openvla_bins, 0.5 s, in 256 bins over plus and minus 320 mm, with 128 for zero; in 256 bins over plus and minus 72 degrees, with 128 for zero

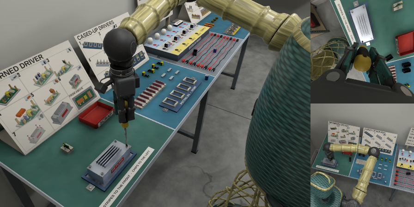R -99 28 777, -3 79 61, -40 -57 72, 31. Base. Camera 726, 3 -78 -62

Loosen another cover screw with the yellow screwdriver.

128 123 124 128 143 140 58 128 128 128
